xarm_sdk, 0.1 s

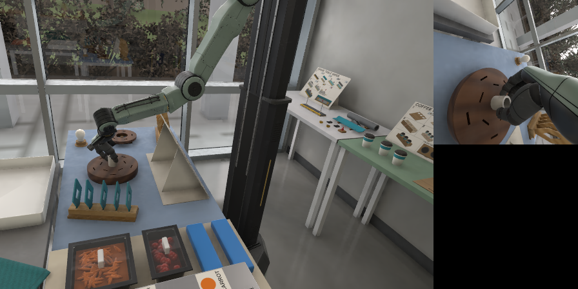R 549 -159 835, -43 -5 -90, 32 -94 -10, 29, tips 21 31 148, 32 78 150, 8 79 150, -14 50 68. Base. Camera 815 974 1486, -52 -73 -44, -84 53 11
arm.set_servo_cartesian([548.7, -159.3, 834.6, -173.6, 24.9, 21.6])
arm.set_gripper_position(211)
arm.move_thumb(20.7, 31.0, 148.5)
arm.move_index(32.2, 78.3, 150.2)
arm.move_middle(7.8, 79.1, 150.0)
arm.move_ring(-14.1, 50.4, 68.0)
base.move(0.0, 0.0, 0.0)

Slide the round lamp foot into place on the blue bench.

arm.set_servo_cartesian([543.9, -153.1, 837.5, -173.1, 25.1, 15.3])
arm.set_gripper_position(100)
arm.move_thumb(20.3, 60.2, 138.8)
arm.move_index(29.0, 62.1, 145.2)
arm.move_middle(7.1, 64.2, 144.3)
arm.move_ring(-13.9, 52.3, 67.1)
